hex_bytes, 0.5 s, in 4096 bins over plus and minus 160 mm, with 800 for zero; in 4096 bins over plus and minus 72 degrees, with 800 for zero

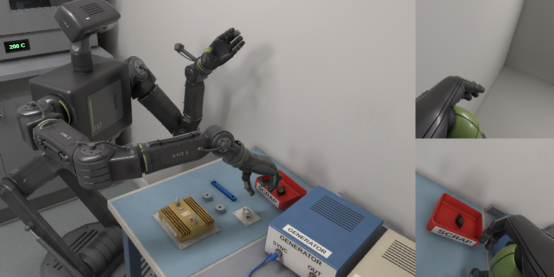R 185 677 852, 19 98 -3, 95 -18 26, 39, tips 15 19 125, 24 75 125, 6 71 125, -10 40 66, -22 39 60. L 52 363 1109, 3 -33 -94, -67 70 -26, 96, tips 15 12 123, 21 -106 124, 4 -106 125, -13 -107 122, -28 -104 102. Base. Camera 756, 3 52 85, 100 -5 0

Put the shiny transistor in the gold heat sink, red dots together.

7316048C08E88955F5C0280083D7F18017EC7FC8007E97FA80180D7FA8008008007F87FC7FD800800800000800800800800800800800800800800800800800800800800800800
